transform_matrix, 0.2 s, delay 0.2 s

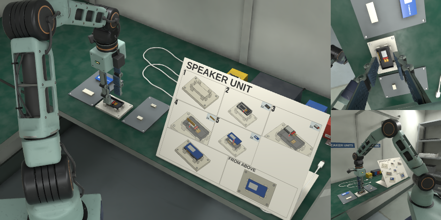R 501 -129 56, 0 0 -100, 77 -64 0, 39. Base. Camera -817 -243 1179, 74 -3 -67, -6 -100 -2
matrix: 0.638 0.770 0.001 0.501 0.770 -0.638 0.003 -0.129 0.003 -0.001 -1.000 0.056; gripper: 0.039
base: 0.000 0.000 0.000

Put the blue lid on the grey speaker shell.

matrix: 0.638 0.770 -0.002 0.563 0.770 -0.638 0.003 -0.114 0.001 -0.003 -1.000 0.069; gripper: 0.076
